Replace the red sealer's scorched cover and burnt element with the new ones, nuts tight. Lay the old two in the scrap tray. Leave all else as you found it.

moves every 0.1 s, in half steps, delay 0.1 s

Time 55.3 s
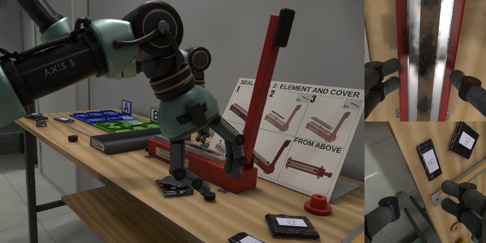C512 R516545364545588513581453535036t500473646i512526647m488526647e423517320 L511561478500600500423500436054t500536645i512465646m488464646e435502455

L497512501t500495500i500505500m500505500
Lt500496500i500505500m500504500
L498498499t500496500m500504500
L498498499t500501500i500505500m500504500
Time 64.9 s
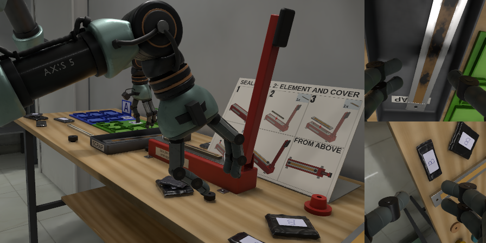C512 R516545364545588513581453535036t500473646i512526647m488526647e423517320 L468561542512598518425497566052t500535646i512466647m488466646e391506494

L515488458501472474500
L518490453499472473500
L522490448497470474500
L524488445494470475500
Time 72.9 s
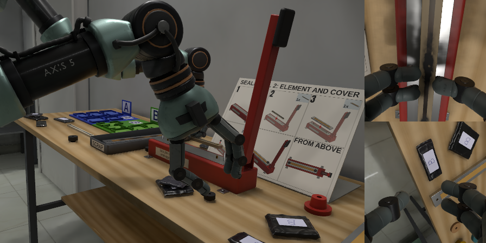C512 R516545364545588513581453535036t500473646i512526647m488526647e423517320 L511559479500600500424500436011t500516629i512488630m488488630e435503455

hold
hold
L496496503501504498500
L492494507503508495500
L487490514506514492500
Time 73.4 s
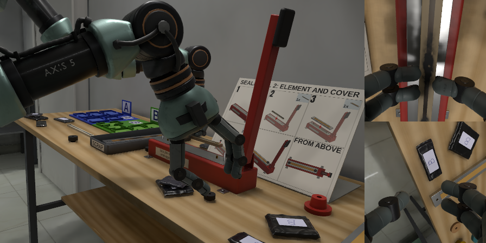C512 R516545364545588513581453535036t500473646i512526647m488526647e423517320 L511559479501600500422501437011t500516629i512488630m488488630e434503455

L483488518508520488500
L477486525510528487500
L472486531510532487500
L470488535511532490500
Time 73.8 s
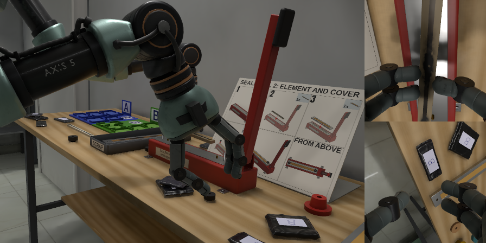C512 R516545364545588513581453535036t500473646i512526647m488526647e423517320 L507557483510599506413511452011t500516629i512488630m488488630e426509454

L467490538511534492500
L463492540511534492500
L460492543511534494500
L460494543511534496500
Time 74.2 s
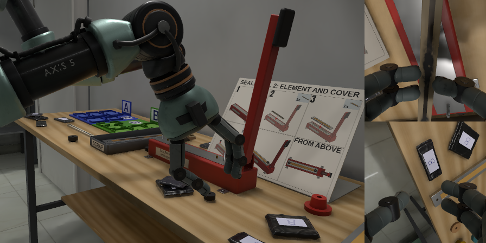C512 R516545364545588513581453535036t500473646i512526647m488526647e423517320 L500555492518598510405520476011t500516629i512488630m488488630e416513458

L456496546512534499500
L454500547512534499500
L456502548511534501500
L453502549510534502500
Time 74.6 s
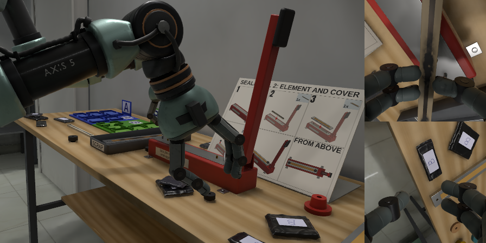C512 R516545364545588513581453535036t500473646i512526647m488526647e423517320 L493555501522597513403523500011t500516629i512488630m488488630e408515464

L454504547506534505500
L454504547506534505500
L454506547506534507500
L455508545505536509500
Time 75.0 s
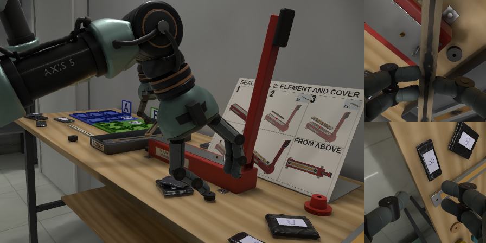C512 R516545364545588513581453535036t500473646i512526647m488526647e423517320 L483556511523597513405519526011t500516629i512488630m488488630e397515475

L455510543504536511500
L458510542504534511500
L459510540503534512500
L463510538500534513500
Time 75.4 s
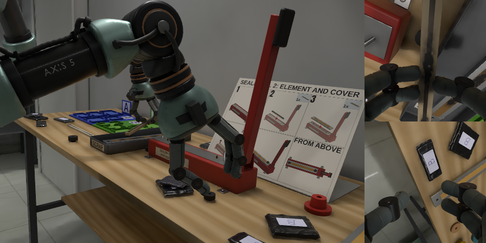C512 R516545364545588513581453535036t500473646i512526647m488526647e423517320 L474558521519598510414511551011t500516629i512488630m488488630e390511485

L466510535498532514500
L468512531498532514500
L472512527496532514500i500508496m500508496
L478508523495528515500
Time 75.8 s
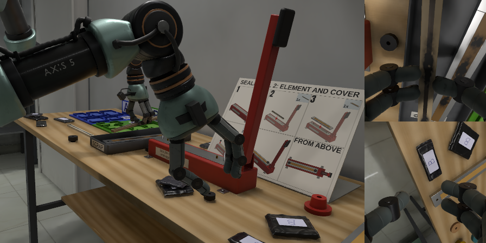C512 R516545364545588513581453535036t500473646i512526647m488526647e423517320 L466561529510599506429504570011t500516629i512488630m488488630e388508492

L483506517495524515500
L489504510495516511500
L491502505497510505500
L495500502
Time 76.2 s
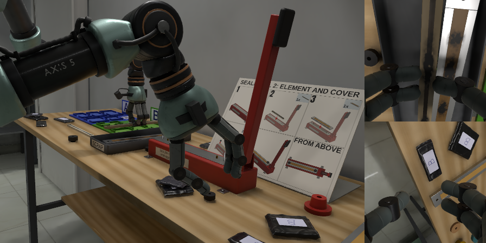C512 R516545364545588513581453535036t500473646i512526647m488526647e423517320 L462563533501600500442500582011t500516629i512488630m488488630e392506494

hold
L499498497500500500500
hold
hold
L499508497
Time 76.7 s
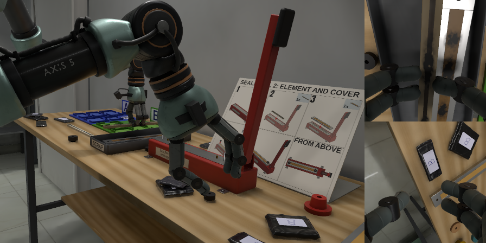C512 R516545364545588513581453535036t500473646i512526647m488526647e423517320 L462564533500600500444500583011t500516629i512488630m488488630e392506494

L499520497
L499538497
L501550498
L498548499
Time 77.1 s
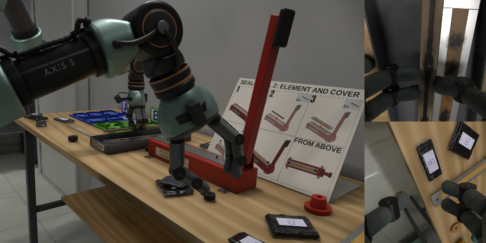C512 R516545364545588513581453535036t500473646i512526647m488526647e423517320 L462570533500600500444500583011t500516629i512488630m488488630e394507492

L498536499
L498526499
L499518497
L499508497
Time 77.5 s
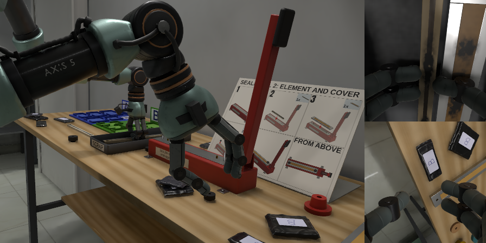C512 R516545364545588513581453535036t500473646i512526647m488526647e423517320 L462578533500600500444500583011t500516629i512488630m488488630e396508491

hold
hold
hold
Lt500494498i500506497m500506497
Lt500498499i500502499m500502499
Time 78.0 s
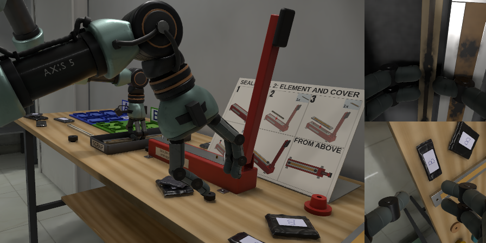C512 R516545364545588513581453535036t500473646i512526647m488526647e423517320 L462579533500600500444500583011t500516628i512488630m488488630e396508490

Lt500501500i500499500m500499500
Lt500502500i500498500m500498500
Lt500504501i500497500m500497500
Lt500505501i500497500m500497500
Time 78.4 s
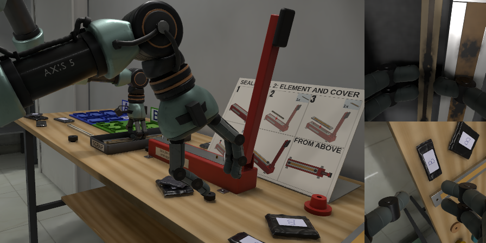C512 R516545364545588513581453535036t500473646i512526647m488526647e423517320 L462579533500600500444500583014t500517627i512486631m488485631e396508490

Lm500497499
Lt500505502m500498500
hold
Lt500505502
L496500500
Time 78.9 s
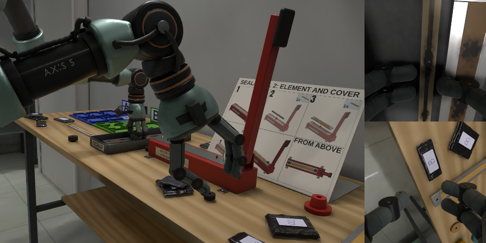C512 R516545364545588513581453535036t500473646i512526647m488526647e423517320 L462579533500600500444500583020t500520627i512483631m488483630e396508490

L496492500
L496478500t500503503
L498456499t500499501i500498500m500499500
L498442499t500497500
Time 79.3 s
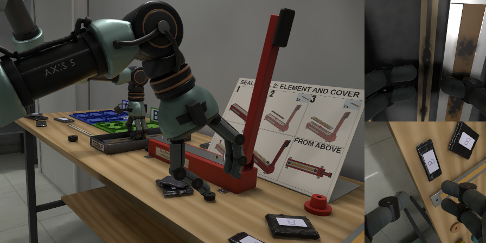C512 R516545364545588513581453535036t500473646i512526647m488526647e423517320 L462574533500600500444500583024t500524630i512483631m488483630e394507491

L498450499m500498500
L496468498i500499500
L496484500502496501500t500499500
L489494506504492500500
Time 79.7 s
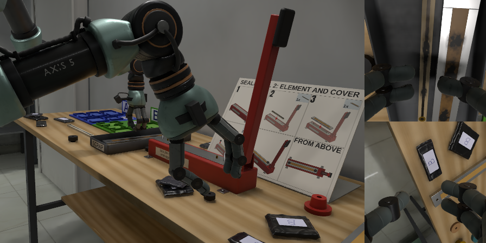C512 R516545364545588513581453535036t500473646i512526647m488526647e423517320 L462567533500600500444500583023t500521629i512481631m488481630e393506493

L479498512508484497500
L469500519511476494500i500499500
L459500525512468493500
L456500528511466492500i500499500m500499500
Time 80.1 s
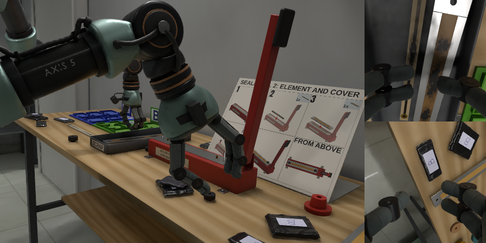C512 R516545364545588513581453535036t500473646i512526647m488526647e423517320 L456567537503600508430496571023t500521629i512481631m488481630e384505495

L454500532510464493500
L452498533510462493500t500501500i500499500
L451498534508464493500
L451498534506464492500m500499500
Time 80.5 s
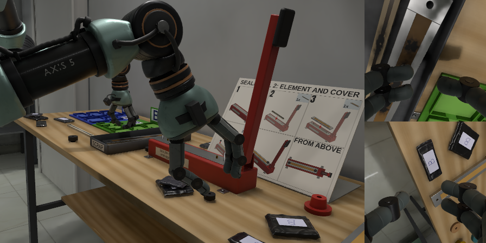C512 R516545364545588513581453535036t500473646i512526647m488526647e423517320 L446567545505599516413496550024t500521629i512480631m488480631e373501500

L450498536504464491500
L449498538504462491500i500499500
L447498537502462490500
L447498537500462491500t500501500
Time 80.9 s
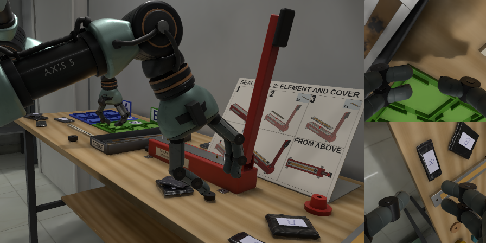C512 R516545364545588513581453535036t500473646i512526647m488526647e423517320 L435567553506598520403501524025t500521629i512479631m488479631e363493505

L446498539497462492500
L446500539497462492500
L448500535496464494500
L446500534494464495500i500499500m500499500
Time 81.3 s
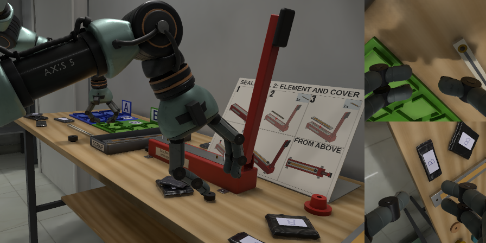C512 R516545364545588513581453535036t500473646i512526647m488526647e423517320 L424568562506598520400507496026t500522629i512479631m488479631e357483511

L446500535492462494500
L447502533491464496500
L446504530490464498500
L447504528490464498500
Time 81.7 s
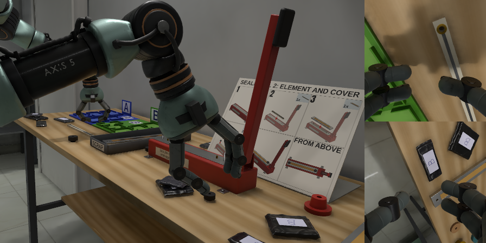C512 R516545364545588513581453535036t500473646i512526647m488526647e423517320 L413569569504599514406509468027t500522629i512478631m488478631e355477514

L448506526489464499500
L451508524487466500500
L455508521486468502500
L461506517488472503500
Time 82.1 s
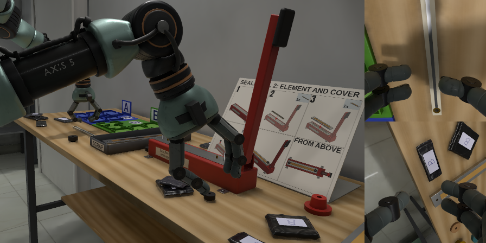C512 R516545364545588513581453535036t500473646i512526647m488526647e423517320 L403571574502600506416505447027t500522629i512478631m488478631e357477514

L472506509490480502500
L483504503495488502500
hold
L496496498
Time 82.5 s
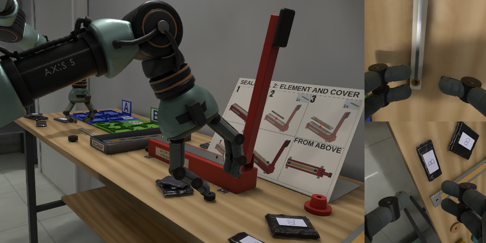C512 R516545364545588513581453535036t500473646i512526647m488526647e423517320 L398572577500600500424500435027t500522629i512478631m488478631e361480514

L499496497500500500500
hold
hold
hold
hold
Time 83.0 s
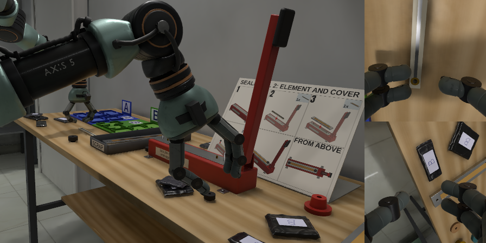C512 R516545364545588513581453535036t500473646i512526647m488526647e423517320 L398572577500600500424500435027t500522629i512478631m488478631e361480514

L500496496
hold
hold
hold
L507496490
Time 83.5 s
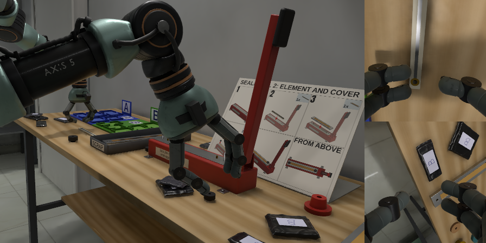C512 R516545364545588513581453535036t500473646i512526647m488526647e423517320 L398572576500600500424500435027t500522629i512478631m488478631e361480514

L516496479500502500500
L532494464
L547494451502502501500
L554494446
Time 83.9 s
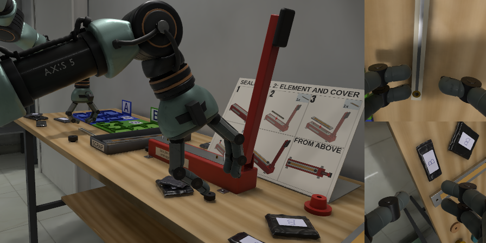C512 R516545364545588513581453535036t500473646i512526647m488526647e423517320 L403572571500600500423500436027t500522629i512478631m488478631e359480514

L551496447500504500500
L538498461498504499500
L524500478
L510500489
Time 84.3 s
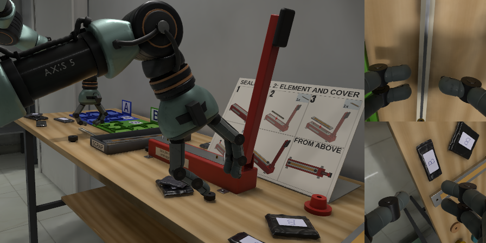C512 R516545364545588513581453535036t500473646i512526647m488526647e423517320 L413572562499600500422500438027t500522629i512478631m488478631e359482512

hold
hold
hold
L498510499
L497524501
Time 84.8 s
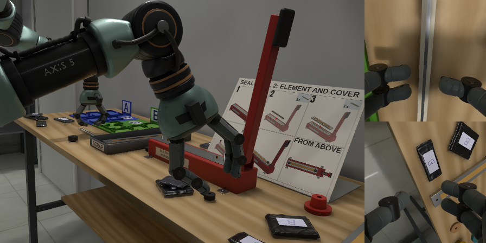C512 R516545364545588513581453535036t500473646i512526647m488526647e423517320 L414572561500600500422500438027t500522629i512478631m488478631e359483512

L497534501
L500538500t500496501i500505500m500504500
L498534499t500495501m500505500
L499524497500502500500t500495500i500506500m500505500
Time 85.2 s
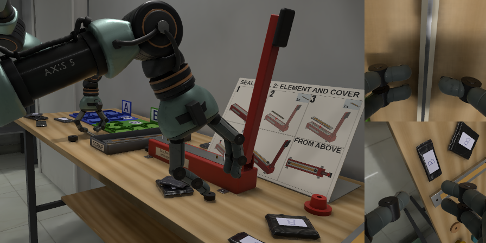C512 R516545364545588513581453535036t500473646i512526647m488526647e423517320 L414580562500600500422500438024t500521630i512480631m488480631e365490508

L499512497i500506500m500505500
Lt500498500i500505500m500505500
Lt500498500i500505500m500505500
Lt500500501i500500501m500505500
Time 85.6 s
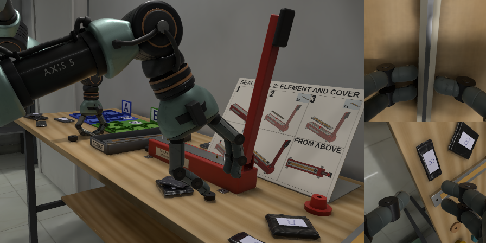C512 R516545364545588513581453535036t500473646i512526647m488526647e423517320 L414582562500600500421500439015t500517629i512485630m488485630e366491508

Lt500500499i500501500m500501500
L497504496t500496497i500503498m500503498
Lt500492496i500506497m500505497
Lt500491496i500507497m500506497
Li500507497m500507497
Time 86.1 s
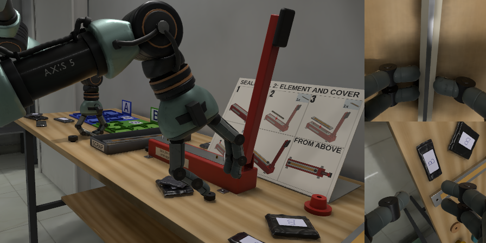C512 R516545364545588513581453535036t500473646i512526647m488526647e423517320 L414582562500600500421500439011t500516628i512487629m488487629e366491508

Lt500492496
Li500508497
L497494496
L497486496
L496474498
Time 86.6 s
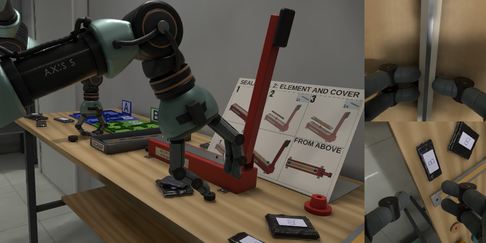C512 R516545364545588513581453535036t500473646i512526647m488526647e423517320 L414582562500600500421500439011t500515628i512488630m488487629e366491508

L497466496
L499466497
L499476497
hold
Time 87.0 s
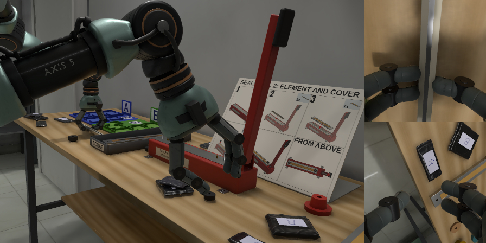C512 R516545364545588513581453535036t500473646i512526647m488526647e423517320 L413577562500600500421500439011t500516628i512488630m488488630e362487510

hold
hold
L499496497
L500494496
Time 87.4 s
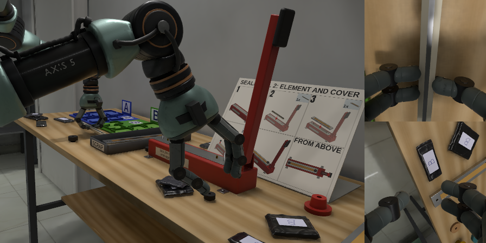C512 R516545364545588513581453535036t500473646i512526647m488526647e423517320 L413575562500600500421500439011t500516628i512488630m488488630e361486510

L503488493498500499500
L511480485496500498500
L525462474495500496500
L539448463494498495500
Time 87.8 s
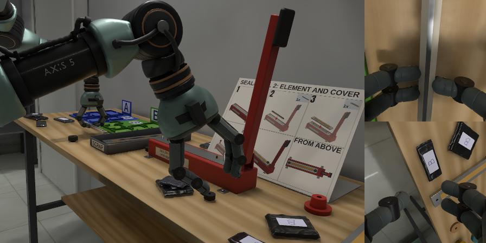C512 R516545364545588513581453535036t500473646i512526647m488526647e423517320 L415573560501600498421499439011t500516628i512488630m488488630e361485511

L552440449493498492500
L559442439493498490500
L564454433498498486500
L568470426501496483500
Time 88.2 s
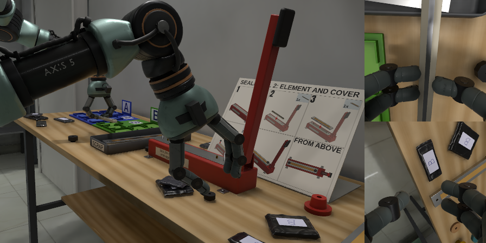C512 R516545364545588513581453535036t500473646i512526647m488526647e423517320 L427561549507600494422502437011t500516628i512488630m488488630e358480513

L569490419511496481500
L567506419519496482500
L570506416526496481500
L571498419528498482500
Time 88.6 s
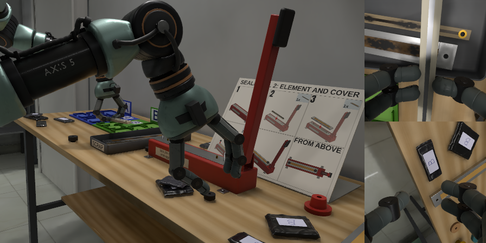C512 R516545364545588513581453535036t500473646i512526647m488526647e423517320 L445560531522597507426521437011t500516628i512488630m488488630e356490505

L565490427529498485500
L558484437527498489500
L541484455519500493500
L523488473511500496500
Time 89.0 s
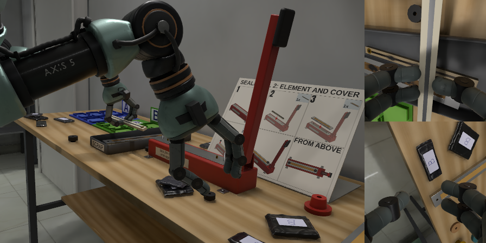C512 R516545364545588513581453535036t500473646i512526647m488526647e423517320 L456558518529593524429538441011t500516628i512488630m488488630e361505489

L517494483507500494500
L520498485502500492500
L535498477497500488500
L555496464497500483500
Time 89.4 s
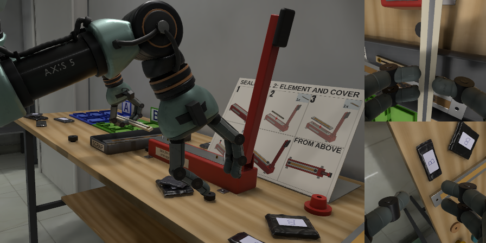C512 R516545364545588513581453535036t500473646i512526647m488526647e423517320 L461557515534590527431543442011t500516628i512488630m488488630e364510481

L568492450493500486500
L575488443490502493500
L579486440487502505500
L581486436484502515500
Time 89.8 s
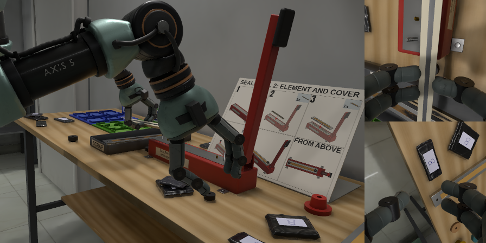C512 R516545364545588513581453535036t500473646i512526647m488526647e423517320 L479556503539590520433543439011t500516628i512488630m488488630e382518465

L583488435483502523500
L580494438483502527500
L582498437483500532500
L581502441487500532500
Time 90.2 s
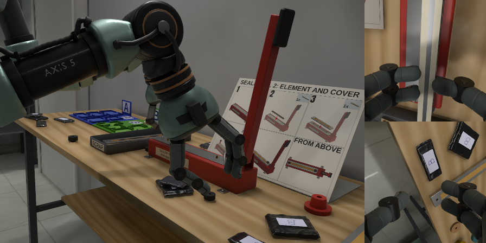C512 R516545364545588513581453535036t500473646i512526647m488526647e423517320 L494555490524597509427524436011t500516628i512488630m488488630e405517457

L576504445488500530500
L563510455490500526500
L543520469493500519500
L518532484
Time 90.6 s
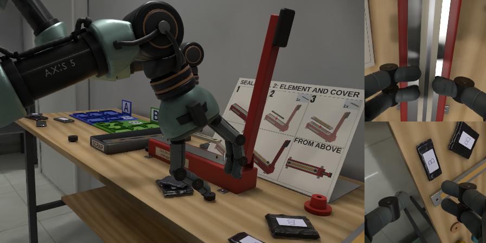C512 R516545364545588513581453535036t500473646i512526647m488526647e423517320 L510557479502600501424502435011t500516628i512488630m488488630e431506454

L503534495499500502500
L497524501
L499512502
hold
